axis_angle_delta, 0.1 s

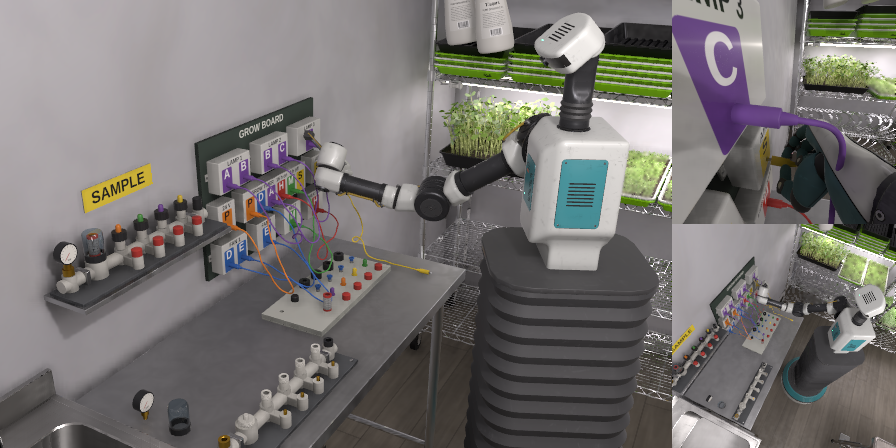R 568 -564 215, 43 -43 -80, -57 -81 14, 0, tips 13 35 106, 19 56 108, 6 45 62, -10 43 56, -22 42 51. Base. Camera 400 1496 975, 6 -91 -40, -100 -7 0

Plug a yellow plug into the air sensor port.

position: 0.3 0.1 0.6; rotation: -0.19 -0.80 0.57 0.3; thumb: 0.6 2.2 -1.4; index: 0.5 -2.3 -1.9; middle: 0.0 0.0 0.0; ring: 0.0 0.0 0.0; little: 0.0 0.0 0.0
base: 0.0 0.0 0.0
